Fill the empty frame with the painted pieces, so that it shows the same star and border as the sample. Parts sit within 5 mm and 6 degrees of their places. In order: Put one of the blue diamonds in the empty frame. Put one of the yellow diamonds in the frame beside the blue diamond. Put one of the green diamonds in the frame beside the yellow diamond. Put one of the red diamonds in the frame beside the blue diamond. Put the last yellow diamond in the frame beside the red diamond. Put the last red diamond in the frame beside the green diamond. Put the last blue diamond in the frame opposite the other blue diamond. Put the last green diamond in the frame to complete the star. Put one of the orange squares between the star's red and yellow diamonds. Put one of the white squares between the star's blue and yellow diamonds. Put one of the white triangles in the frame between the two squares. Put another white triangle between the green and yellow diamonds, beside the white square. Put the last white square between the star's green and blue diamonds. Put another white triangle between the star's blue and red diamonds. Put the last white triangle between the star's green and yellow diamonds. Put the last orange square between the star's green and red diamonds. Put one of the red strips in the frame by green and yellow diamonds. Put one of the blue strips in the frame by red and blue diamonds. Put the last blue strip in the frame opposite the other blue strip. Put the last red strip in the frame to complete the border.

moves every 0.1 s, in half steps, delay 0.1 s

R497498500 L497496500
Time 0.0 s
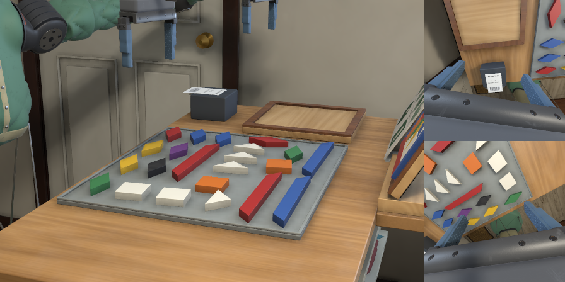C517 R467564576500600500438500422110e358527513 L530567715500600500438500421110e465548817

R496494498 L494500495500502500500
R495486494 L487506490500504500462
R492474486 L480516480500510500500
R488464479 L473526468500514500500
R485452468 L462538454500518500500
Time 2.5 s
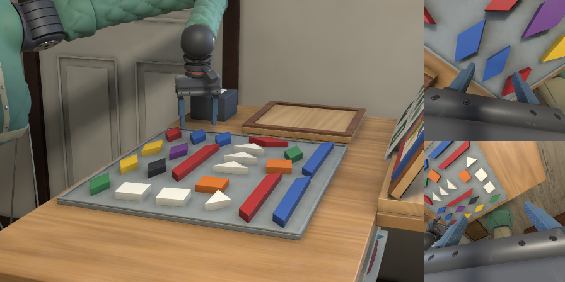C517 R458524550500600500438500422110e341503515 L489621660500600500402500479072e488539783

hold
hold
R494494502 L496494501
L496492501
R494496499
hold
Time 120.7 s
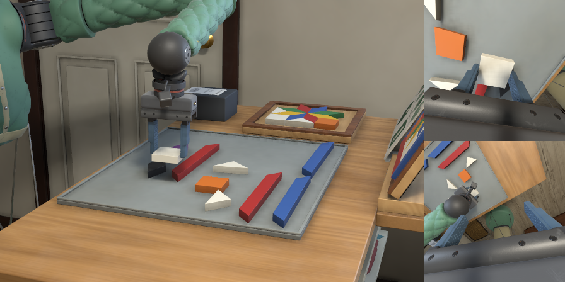C517 R457524550500600500438500422110e340502515 L477616584498600500403498524056e501533706

L570496587e508520582
L571498589501500502500e504520578
L572498586501502502500e502518577
L571498584501502502500e500522571
L572496586501502502500e497520571
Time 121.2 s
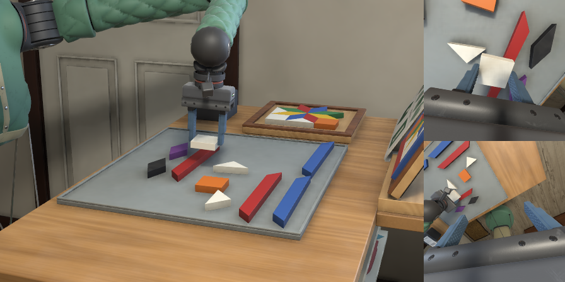C517 R458524550500600500438500422110e340502515 L499616610495600501404495526056e502537736

L569496586501502502500e494520568
L569496586502502503500e492516562
L569496583e492516555
L571496584e490518553
L568496584501502502500e489516551
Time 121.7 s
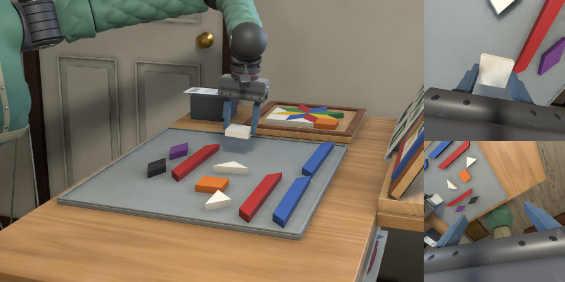C517 R458524550500600500438500422110e340502515 L519616633492600502404492527056e498540757

L571496584e490516543
L571496584501502502500e489514541
L569498586
L568496584501502502500
L568496584502502503500e491512527
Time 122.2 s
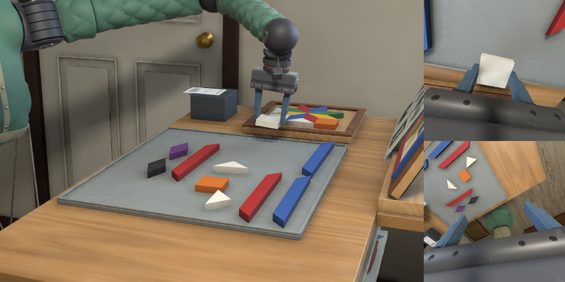C517 R458524550500600500438500422110e340503515 L538616657491600503405490529056e494545773

L569496583e493510521
L571494584503500500500e493508518
L569496586501502502500e495510514
L571496584501502502500e496512511
L571496584501502502500e500510503
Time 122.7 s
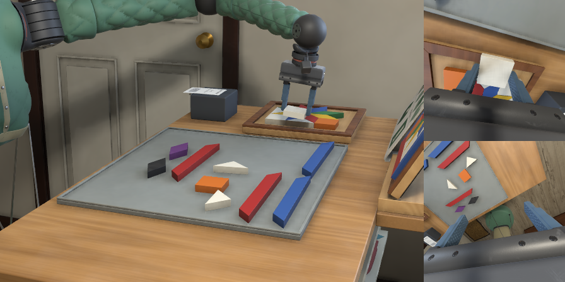C517 R458524550500600500438500422110e340502514 L558616680488599504405487530056e490547781

L568496584e502506499
L569494586501502502500
L569494583
L568496581
L564500579503502500500e513502475
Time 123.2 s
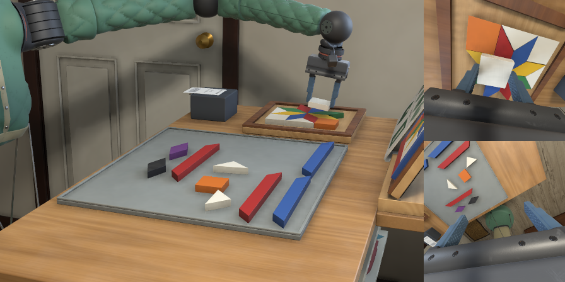C517 R458524550500600500438500422110e340503514 L577616703486599505406485531056e489549784

L553502565
L540502548501500502500
L526508533501500502500
L513510520
L503504508
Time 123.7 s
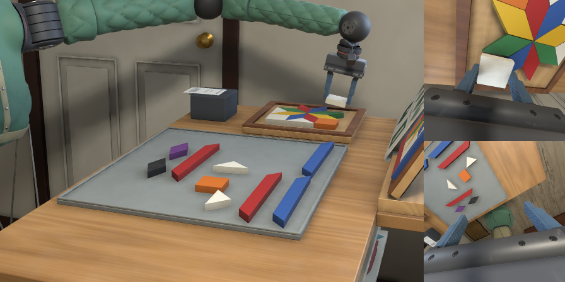C517 R458524550500600500438500422110e340503515 L589618717484599506407483532056e490550782

hold
hold
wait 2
L496496498
L495494496
hold
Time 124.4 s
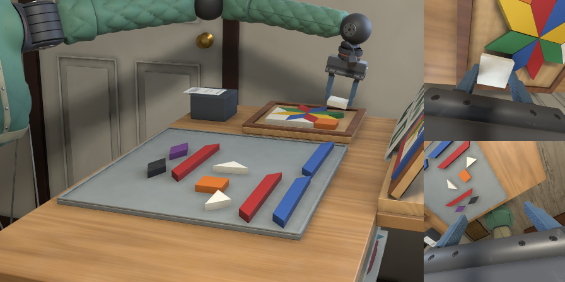C517 R458524550500600500438500422110e340503515 L589619717484599506407483532056e490550782

hold
hold
L496506501500502500500
L496518501
L494520499
L496514498
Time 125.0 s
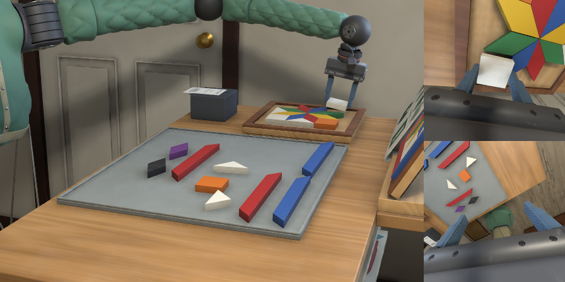C517 R458524550500600500438500422110e340503515 L589622717484599506407483533056e490551782

L493508498
L493504498
L493500498
L494500499500500500510
L494498499500500500508
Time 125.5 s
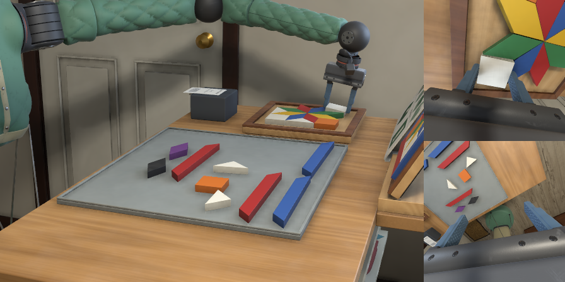C517 R458524550500600500438500422110e340503515 L588624717484599506407483533056e490552782

L497496500
hold
hold
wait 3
L497486500e510496480
L495476496e508492481
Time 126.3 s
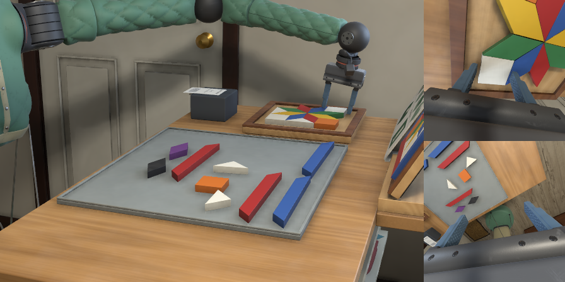C517 R458524550500600500438500422110e340503514 L588625717484599506407483533064e490552782

L487466480e510488477
L475466461
L465470436
L456482420500498497494
L451488407e515492463
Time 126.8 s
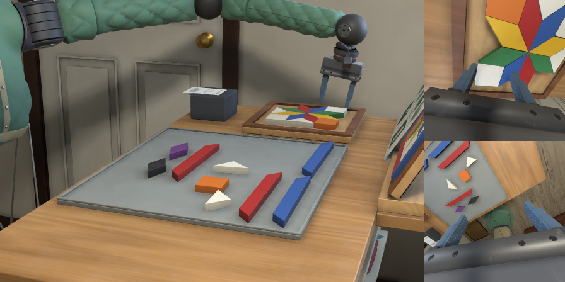C517 R457524550500600500438500422110e340503514 L584618709484599506407483533064e490549781

L448494404499500498500e518488455
L448496401498500497500
L448494404
L448494404498500497500
L447496402e522490440
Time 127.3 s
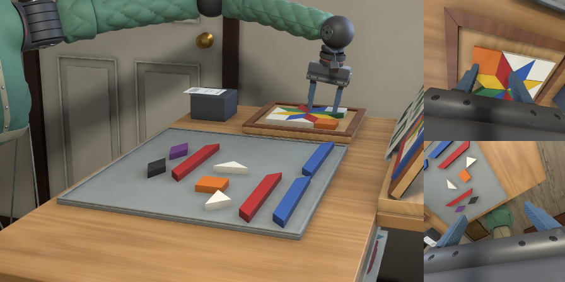C517 R458524550500600500438500422110e340502514 L571617683487599505406486532058e493547775

L448498404499500498500
L448494401499500498500
L448496404499498498500e520494434
L448496404498500497500e520492428
L448494404498500497500e519496427
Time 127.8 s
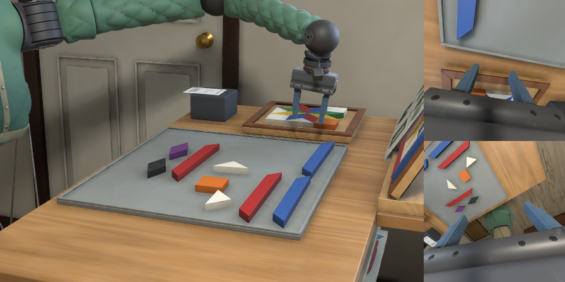C517 R458524550500600500438500422110e340502515 L557617654489599504406489532058e498543759

L448496404e518498422
L449496405499500498500e517500421
L448496404498500497500e516498417
L451496407499500496500e513500416
L448494404499500496500e511498410
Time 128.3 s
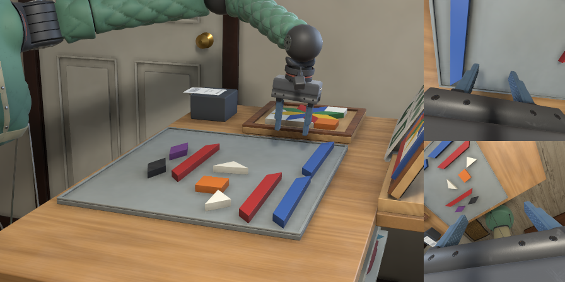C517 R458524550500600500438500422110e340502515 L544617628492600503406491532058e502541742

L448496404e509500410
L449496405498500497500e507502408
L449496405e505504405
L449496405499498498500e501502403
L448496404498498497500e498504400
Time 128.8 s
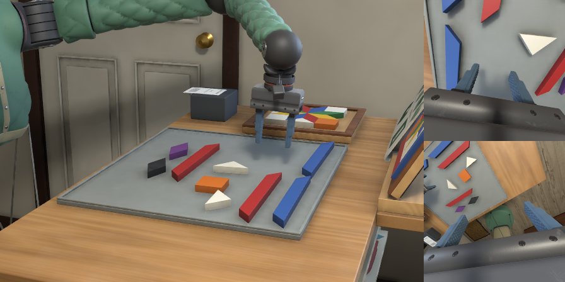C517 R458524550500600500438500422110e340502515 L531617602494600502405494532058e503539720

L448496404e495508402
L449496405498500497500e492506398
L448496404e488508393
L447496402499500496500e483510394
L449498405e481514393
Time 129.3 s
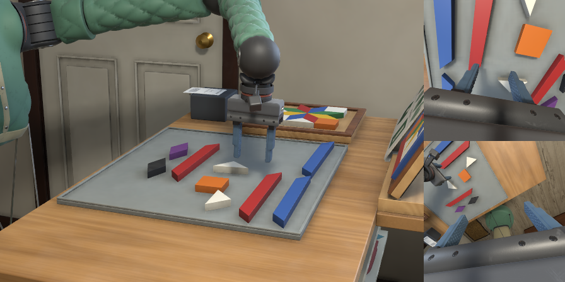C517 R458524550500600500438500422110e340502515 L518617576497600501405496531058e500538697

L448498406498500497500e478514396
L451500411e475518403
L461502427498500497500e477520414
L469504443e479520428
L478506462
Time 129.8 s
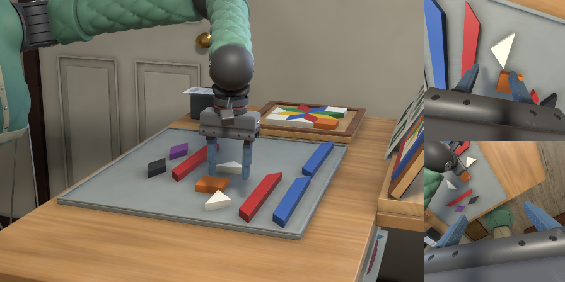C517 R457524549500600500438500422110e340502515 L506618553499600500405499531058e495539677

L487508480
L495504494
hold
hold
hold
hold
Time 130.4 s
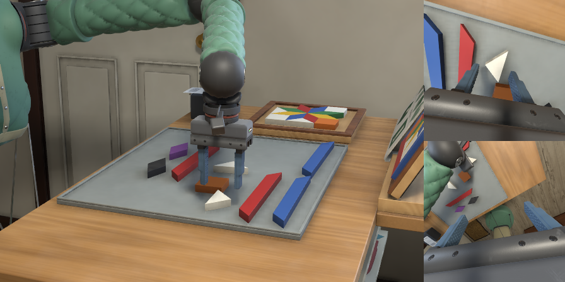C517 R457524549500600500438500422110e340502515 L503620549500600500405500531058e494540674

L501498504
L502498506
hold
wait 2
L498510501
L498524501
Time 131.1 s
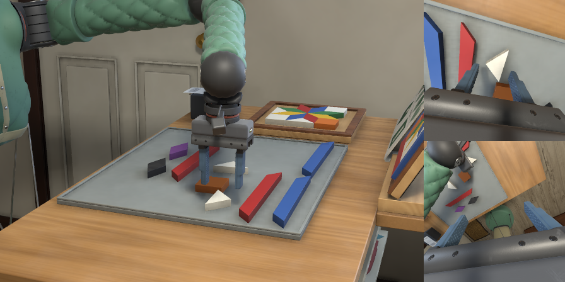C517 R457524549500600500438500422110e340502515 L504620549500600500405500531058e494541674

L500530503
L500526503
L498520501e495520481
L498512501
L498502501
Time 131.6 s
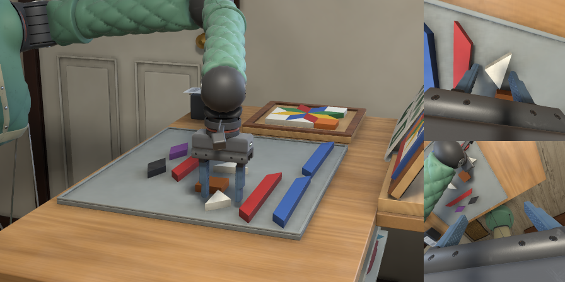C517 R457524549500600500438500422110e340502515 L504628549499600500405500531058e494543673

L498502504
L500500503500500500473
L500498503
hold
hold
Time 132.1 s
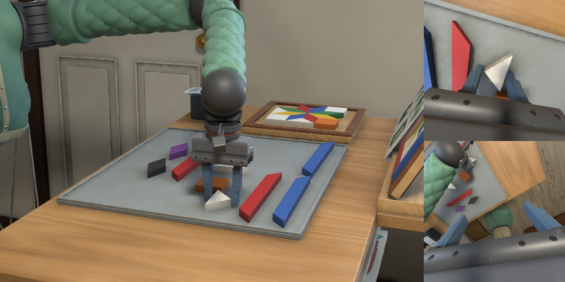C517 R457524549500600500438500422110e340502515 L504628549499600500405500531039e494544673

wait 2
L498486501499500498490
L500474503
L501456512500502500500
L507446525500506500500
L520448552498514501500e512486541
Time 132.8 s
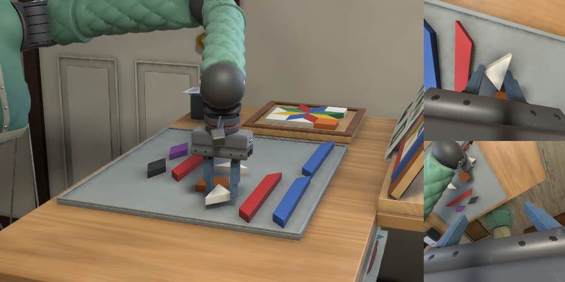C517 R457524549500600500438500422110e340502515 L504622551500600500405500532039e495540677

L530460581497518502500e521494570
L540474601497522502500e525500587
L540488603496526501500e523510588
L541494605497526500500e521518592
L539496606497526500500e517518591
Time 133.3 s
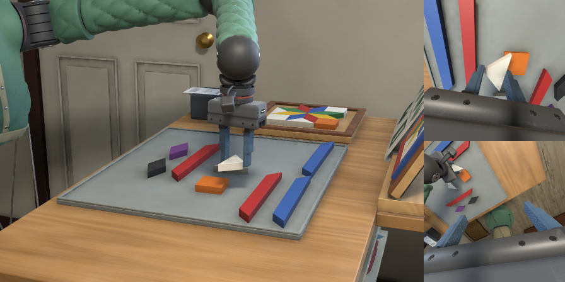C517 R457524550500600500438500422110e340502515 L513615574499600496414501550039e501538703

L537498603498526501500e512518587
L539498606497526500500e509518589
L541496605496526501500e506522589
L538496602496526501500e502524584
L539498606497526500500e498522585
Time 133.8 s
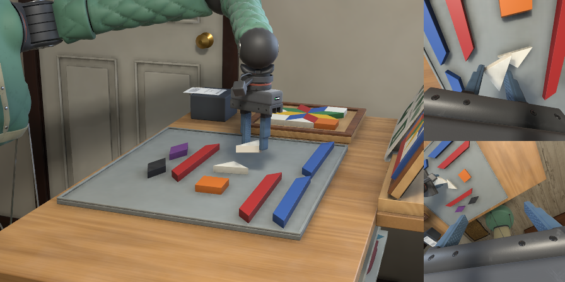C517 R458524550500600500438500422110e340502515 L524615602498600493428503570039e503541732

L537498603497526500500e494520581
L538496602497526500500e492522577
L538496602496526498500e487520581
L538496605496526498500e484518578
L537496603496524498500e482520575
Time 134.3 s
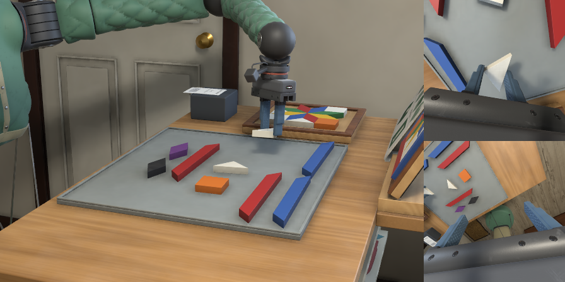C517 R458524550500600500438500422110e340502515 L535615630497599490448507585039e499545758

L539496606496526498500e481522570
L539496606496526498500e479520567
L537496600497526500500
L537496600496526498500
L538496602496526498500
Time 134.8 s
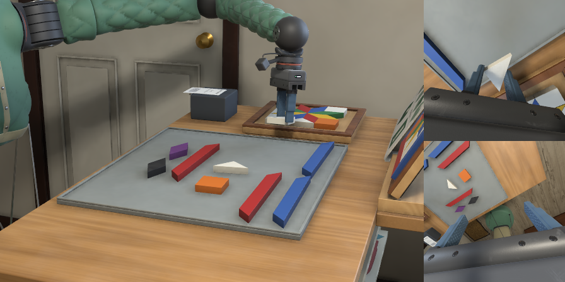C517 R458524550500600500438500422110e340503515 L546615658495599487470511595039e491550780

L538496605496526498500e475514552
L538496605495524496500e474512551
L538496605495524496500e476512544
L537496600498526497500
L538496602496526495500
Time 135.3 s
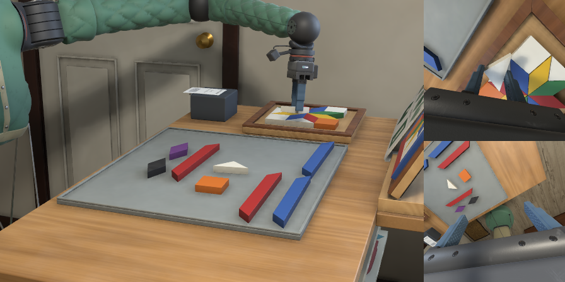C517 R457524550500600500438500422110e340503514 L557616686494598484493516599039e482554797

L540496603495526496500
L538496602495524496500
L537496600496526495500
L535498597496526495500
L528504582495522496500
